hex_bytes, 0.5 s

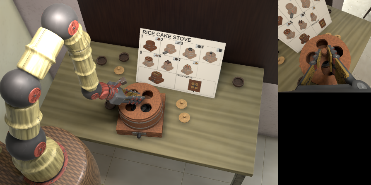R -115 1392 849, 61 74 29, 43 0 -90, 21. Base. Camera 2368, -7 85 53, 100 8 0

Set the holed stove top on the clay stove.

7ED80880E800800800B65800800800
